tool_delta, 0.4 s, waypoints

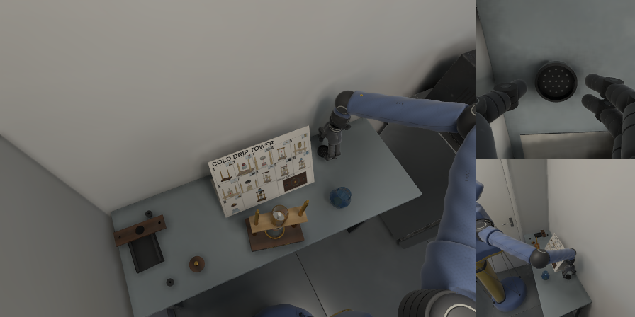R 410 1290 726, 1 100 0, 28 0 -96, 76, tips 0 -50 177, 15 49 178, -15 48 178. Base. Camera 1342, -1 89 46, 100 1 0

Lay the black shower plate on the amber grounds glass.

R499499527500500500501t500500500i500501500m500500500 B500500500
